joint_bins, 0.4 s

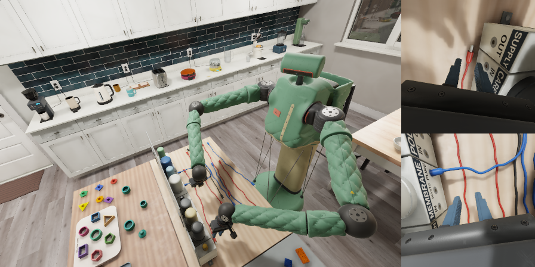R joints 88 19 -105 86 -99 93 -22, 824 -26 99, 0 -34 -94, -100 -1 0, 28. L joints 79 50 -96 95 -112 63 -46, 870 293 56, 30 -4 -95, 94 -14 30, 28. Torso joints 697. Base. Camera 1054 684 1120, -31 -72 -62, -88 47 -10

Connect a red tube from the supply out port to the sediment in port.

128 128 128 128 128 128 128 66 124 124 128 122 124 125 133 51 128 128 128 128
